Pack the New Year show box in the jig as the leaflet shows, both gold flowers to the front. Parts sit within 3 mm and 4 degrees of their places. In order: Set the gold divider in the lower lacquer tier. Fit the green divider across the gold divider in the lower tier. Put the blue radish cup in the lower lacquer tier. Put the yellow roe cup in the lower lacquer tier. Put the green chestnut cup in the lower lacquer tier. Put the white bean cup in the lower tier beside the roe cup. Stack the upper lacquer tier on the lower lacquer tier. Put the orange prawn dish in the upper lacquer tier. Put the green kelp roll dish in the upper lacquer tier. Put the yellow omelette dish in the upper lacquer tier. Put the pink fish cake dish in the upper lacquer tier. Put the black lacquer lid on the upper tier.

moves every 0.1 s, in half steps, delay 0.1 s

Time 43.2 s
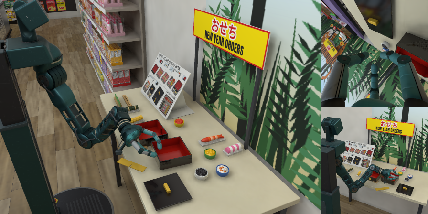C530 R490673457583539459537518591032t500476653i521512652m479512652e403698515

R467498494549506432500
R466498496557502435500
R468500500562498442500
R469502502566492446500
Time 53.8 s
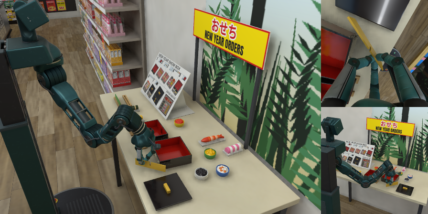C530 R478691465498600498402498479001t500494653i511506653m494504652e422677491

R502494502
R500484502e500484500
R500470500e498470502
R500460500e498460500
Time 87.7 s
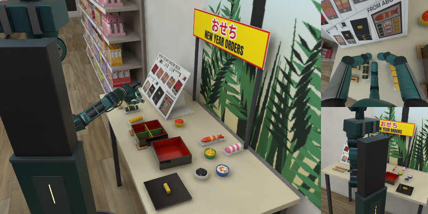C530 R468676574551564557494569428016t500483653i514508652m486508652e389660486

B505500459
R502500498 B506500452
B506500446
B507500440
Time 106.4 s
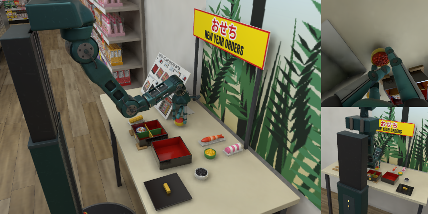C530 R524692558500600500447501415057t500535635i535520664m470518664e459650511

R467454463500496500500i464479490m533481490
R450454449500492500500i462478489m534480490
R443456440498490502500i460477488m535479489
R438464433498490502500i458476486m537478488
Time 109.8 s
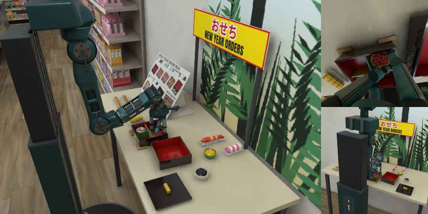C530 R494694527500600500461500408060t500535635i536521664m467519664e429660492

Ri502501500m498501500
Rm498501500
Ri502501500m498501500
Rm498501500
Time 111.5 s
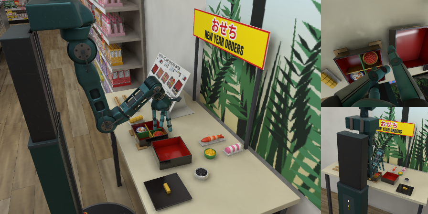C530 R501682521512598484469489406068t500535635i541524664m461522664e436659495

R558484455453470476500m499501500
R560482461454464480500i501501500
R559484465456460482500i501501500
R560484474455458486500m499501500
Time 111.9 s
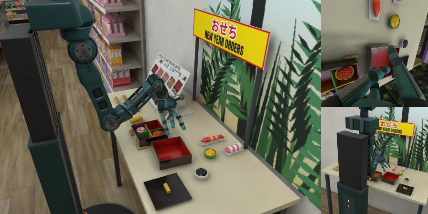C530 R515679510537583459486461409069t500535635i542524664m460523664e439658497

R559482480457458488500i501501500
R559482484457456492500
R558482488456456494500i501501500m499501500
R555480493458456496500
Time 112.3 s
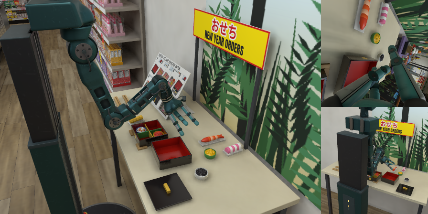C530 R529675505558564450509434425071t500535635i543525664m460523664e443658498

R553482497458454500500i501501500
R550484501457454502500m499501500
R548488504459456505500i501501500
R548490506459456509500
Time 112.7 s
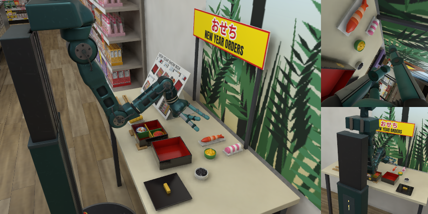C530 R541671504575548455528415456072t500535635i544525664m459524664e447656500

R545492508458456511500i501501500m499501500
R541496509460454513500
R537500509460454515500i501501500
R535504509461456519500m499501500
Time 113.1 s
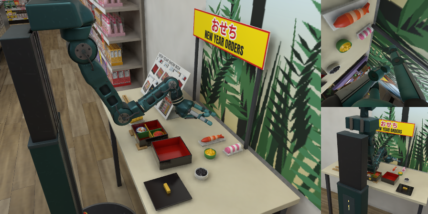C530 R552669507586542470544410501073t500535635i545526664m458524664e454654502

R531508508463458521500i501501500
R527510506463458523500
R526512505462458525500i501501500m499501500
R520516501464458530500
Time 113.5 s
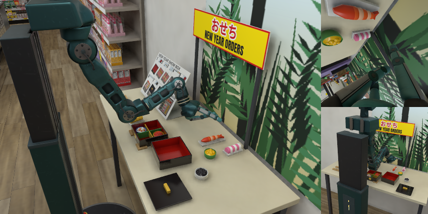C530 R558670508586548483551422536075t500535635i546526664m457525664e459651503

R516518498466458532500i501501500
R511518493468460532500m499501500
R508518489469460534500i501501500
R502518484471462538500
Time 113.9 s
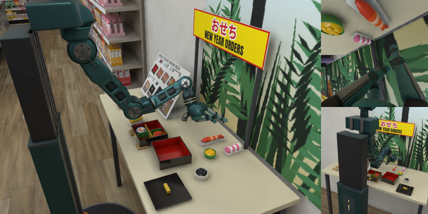C530 R562675508575566495548451573076t500535635i547527663m456525664e467647504

R499518480470462540500i501501500m499501500
R495516473472464541500
R492514467474464543500i501501500
R489514458480466548500m499501500
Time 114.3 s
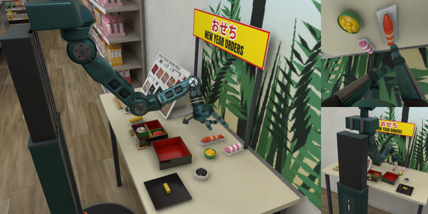C530 R561679504556583498537478590077t500535635i547527663m456526664e473643504

R486516452484468548500i501501500
R484522439491470549500
R483528431497472550500i501501500m499501500
R482524435502476543500i501501500
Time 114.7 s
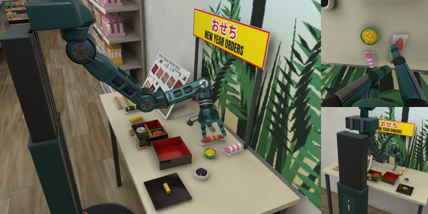C530 R557683493524597497517499599079t500535635i548528663m455526664e482636501

R483518447504482533500
R490510470502490518500i501501500m499501500
R497502492i501501500
hold
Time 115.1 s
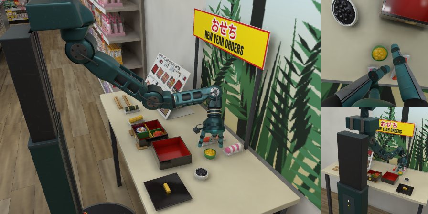C530 R554688482499600500503500600080t500535635i549528663m454526663e488630495

Ri501501500m499501500
R500502500
R500518500
R500534500
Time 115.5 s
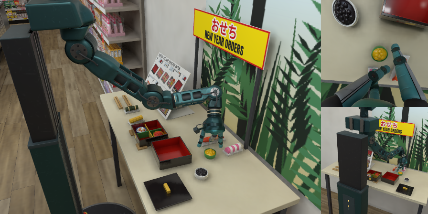C530 R553688482500600500503500600081t500535635i550529663m453527663e488630495

R500538500
R500530500
R500516500i501500500
hold
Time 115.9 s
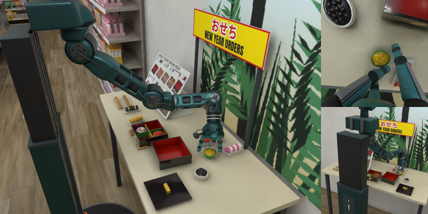C530 R553695482500600500503500600081t500535635i550529663m453527663e489630495

hold
Ri476486501m526485499
Ri468482500m525486500
Ri469482499
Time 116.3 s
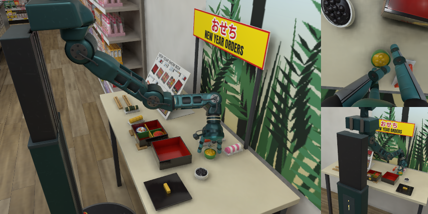C530 R553695482500600500503500600059t500535635i537522664m470518664e489630495

Ri480489498m511494499
Ri479488498m513492498
Ri475485496m515491498
Ri472484495m516491497
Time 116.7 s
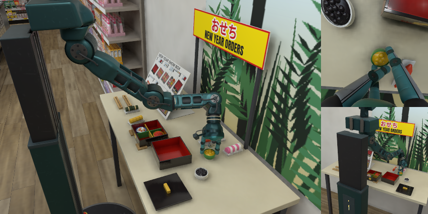C530 R553695482500600500503500600058t500535635i535520664m468518664e489630495

Ri472484494m520489496
Ri470483493m522487496
Ri470482492m526485495
R500486500i470483492m532482492
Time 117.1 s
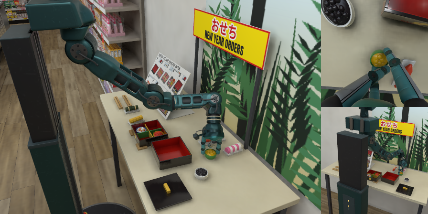C530 R553695482500600500503500600058t500535635i531518664m465520664e489630495

R498466500i468482491m534480491
R485454510500494500500i466481490m536479490
R462454527500484500500i465480489m538478489
R440452542500474500500i463479488m540477488
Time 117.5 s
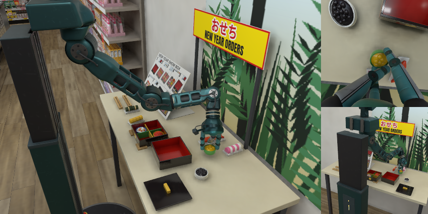C530 R551688483500600500500500600057t500535635i531518664m465520664e487632495

R425448551500464500500i461477487m542476487
R414450555500454500500i459476486m544474485
R402460556500446502500i457475485m546473484
R394472555500440502500i456475484m548472483
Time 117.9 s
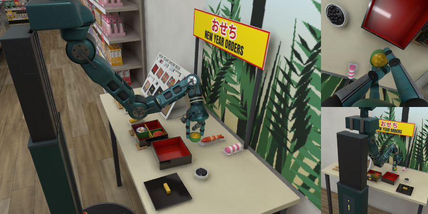C530 R535677494501600500471501596057t500535635i531518664m466520664e472645499

R388486554502438502500i455474483m550471481
R382498551502438502500i454473482m551470480
R381506547500440502500i452472481m552470479
R382514541500442502500i451472480
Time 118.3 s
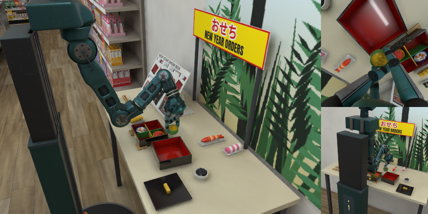C530 R510675505501600500432501573057t500535635i531518664m466519664e450655500

R386522535500448502500
R395524528502458502500
R413524519502470502500
R440518512502482502500
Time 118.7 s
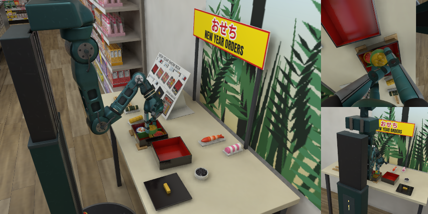C530 R486679512501600500411501545057t500535635i531518664m466519664e427660493

R473510506502492500500
hold
hold
hold
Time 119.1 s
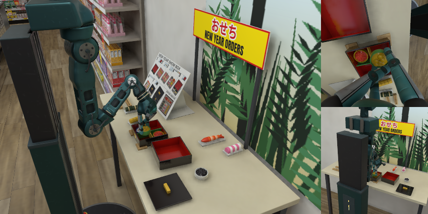C530 R481681513501600500408500540057t500535635i531518664m466519664e420660488

hold
R498510498500502500500
R498520498500504502500
R498528498
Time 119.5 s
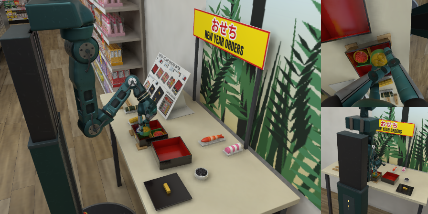C530 R481683513500600500409500542057t500535635i531518664m466519664e419660487

R500530498
R500530500
R500528500
R500526500
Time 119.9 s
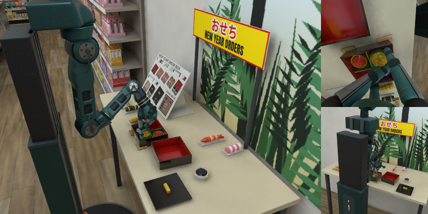C530 R481689513499600500409499542057t500535635i531518664m466519664e417660486

R500524500
R500518500
R500514500
R500508500
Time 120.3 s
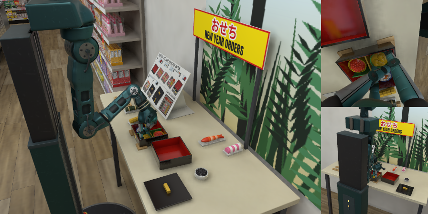C530 R481694513499600500409499542057t500535635i531518664m466519664e415660484

hold
hold
Ri502501500m502499500
Rm498501500
Ri502501500m498501500
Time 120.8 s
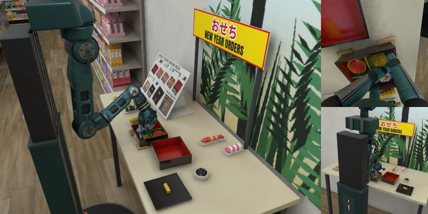C530 R481694513500600500409499542058t500535635i532518664m466520664e414659484

Ri502501500m498501500
Rm498501500
Rm498501500
Ri502501500
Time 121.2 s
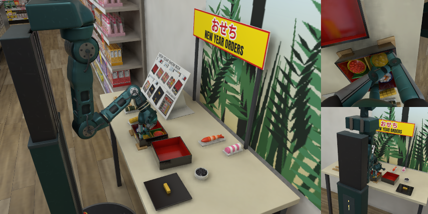C530 R481694513500600500409499542061t500535635i534520664m463521664e414660484

Rm498501500
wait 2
R500478500i503502500m497502500
R500454500
R500446500i503502500m497502500
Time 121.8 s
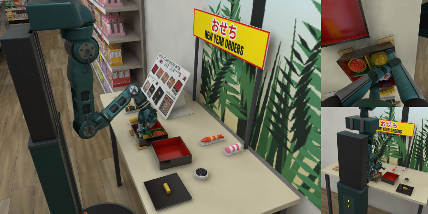C530 R481690513500600500409500542064t500535635i535520664m461522664e416660485

R503450496500502498500i503502500m497502500
R519460478501504490500i501501500m499501500
R540470455505508478500i501501500m499501500
R557470435506514467500i501501500
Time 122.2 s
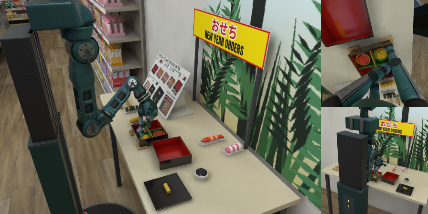C530 R484681510505600501410504544067t500535635i538522664m460523664e418660487

R566468426504520456500m499501500
R573466421502524454500m499501500
R575468419500526458500i501501500
R580478418498528467500m499501500
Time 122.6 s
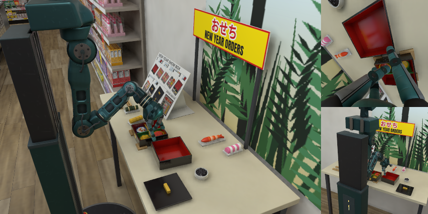C530 R499674493535594502423527557068t500535635i539522664m458524664e412659487

R584490416499530480500
R586504415501530496500i501501500m499501500
R586518417503528510500
R585534419506528527500m499501500
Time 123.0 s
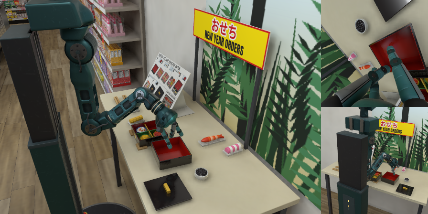C530 R517673475543590494440534572070t500535635i539523664m457525664e422660490

R583544420511526538500i501501500
R579546424513524540500m499501500
R572544429513520542500
R560536439510516534500i501501500m499501500
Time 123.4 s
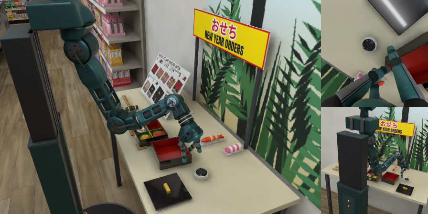C530 R534682458516599496448512584071t500535635i540523664m457525664e452655486

R549528452507512525500
R528518473504506513500m499501500
Ri501501500
Rm499501500
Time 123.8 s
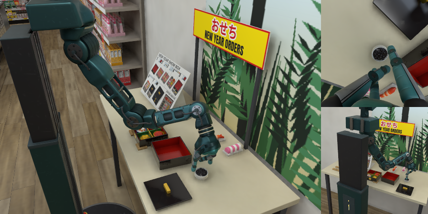C530 R542688450500600501453499588072t500535635i541524664m456526664e471645480

hold
R500502500
R500516500
R498532500
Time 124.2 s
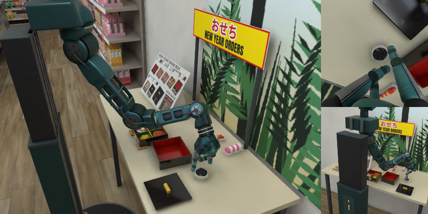C530 R542688450500600500453500588073t500535635i541524664m455526664e471645480

R498536500
R498530500
R498518500
hold
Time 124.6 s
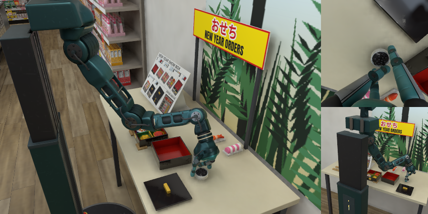C530 R541695450500600500453500588073t500535635i542524664m455526664e469646480

hold
hold
Ri484491500m527485499
hold
Ri482489499
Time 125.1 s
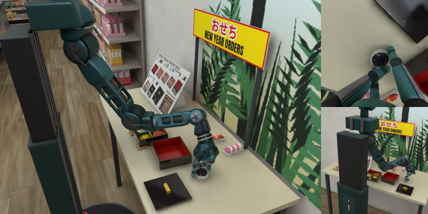C530 R541695450500600500453500588061t500535635i536521664m465520664e469646480

Ri480489497m516491498
Ri478487497m517490497
Ri476486496m520489497
Ri475486495m523487496
